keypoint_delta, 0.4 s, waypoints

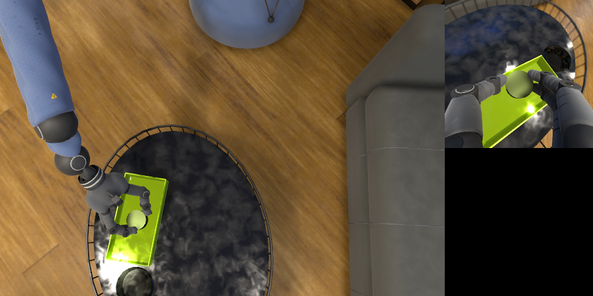R -240 988 28, 42 76 -50, -68 -10 -72, 43, tips 0 -34 176, 15 26 176, -15 37 178. Camera 1479, 0 97 23, 100 0 0

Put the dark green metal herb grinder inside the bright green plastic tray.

R497501498491498488511501510t500507499i500501500m500489498
